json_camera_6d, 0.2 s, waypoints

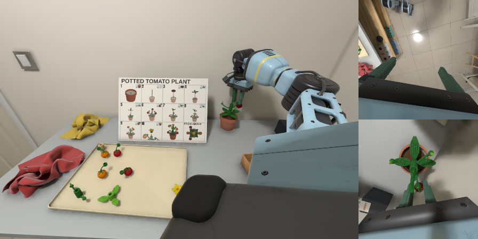R 298 -96 753, 10 80 59, -59 -43 68, 24. L -414 172 -179, 0 85 53, -50 46 -74, 110. Base. Head -60 32. Camera 463, 0 -85 -53
{"right": {"position": [0.298, -0.096, 0.753], "rotation": [-0.800, 0.415, -0.434, -0.592, -0.427, 0.684], "gripper": 0.024}, "left": {"position": [-0.414, 0.172, -0.179], "rotation": [0.867, 0.266, -0.422, -0.499, 0.459, -0.735], "gripper": 0.110}, "base": [0.000, 0.000, 0.000], "head": [-1.048, 0.557]}

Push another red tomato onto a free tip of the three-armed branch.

{"right": {"position": [0.304, -0.103, 0.734], "rotation": [-0.799, 0.420, -0.430, -0.592, -0.428, 0.682], "gripper": 0.024}, "left": {"position": [-0.413, 0.173, -0.180], "rotation": [0.867, 0.264, -0.424, -0.499, 0.459, -0.735], "gripper": 0.110}, "base": [0.000, 0.000, 0.001], "head": [-1.048, 0.557]}
